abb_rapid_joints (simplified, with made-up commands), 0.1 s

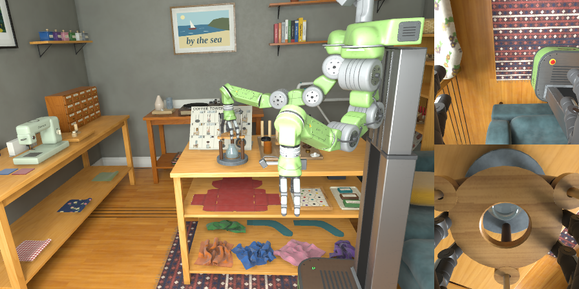R joints 20 34 37 32 133 129 -9, 603 -396 165, -1 0 -100, -55 84 1, 110, tips 19 -64 147, 18 62 147, -18 57 149, -18 -58 149. L joints 48 -25 85 57 72 -162 115, 325 475 207, 1 0 -100, 0 -100 0, 126, tips 18 74 147, 18 -74 147, -18 -74 147, -18 74 147. Torso joints 740. Base. Camera 393 1386 685, 15 -94 -31, -99 -14 -5
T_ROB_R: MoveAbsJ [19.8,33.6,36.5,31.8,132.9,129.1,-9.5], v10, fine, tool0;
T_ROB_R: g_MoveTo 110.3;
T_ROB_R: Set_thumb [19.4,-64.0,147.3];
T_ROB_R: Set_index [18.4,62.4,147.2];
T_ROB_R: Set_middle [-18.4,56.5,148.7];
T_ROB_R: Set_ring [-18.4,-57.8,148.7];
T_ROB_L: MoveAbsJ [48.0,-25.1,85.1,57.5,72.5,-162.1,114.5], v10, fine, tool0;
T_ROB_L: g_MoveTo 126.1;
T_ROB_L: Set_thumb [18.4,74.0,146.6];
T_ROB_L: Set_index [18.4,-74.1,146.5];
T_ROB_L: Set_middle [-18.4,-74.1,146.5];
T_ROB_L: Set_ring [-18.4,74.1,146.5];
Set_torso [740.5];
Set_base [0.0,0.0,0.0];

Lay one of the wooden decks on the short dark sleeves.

T_ROB_R: MoveAbsJ [19.8,33.3,33.9,33.0,135.0,125.7,-7.3], v150, fine, tool0;
T_ROB_R: g_MoveTo 95.4;
T_ROB_R: Set_thumb [18.4,-32.5,148.7];
T_ROB_R: Set_index [19.4,13.4,144.2];
T_ROB_R: Set_middle [-17.4,15.6,145.6];
T_ROB_R: Set_ring [-17.4,-16.9,146.7];
T_ROB_L: MoveAbsJ [48.1,-25.0,85.1,57.5,72.5,-162.1,114.5], v10, fine, tool0;
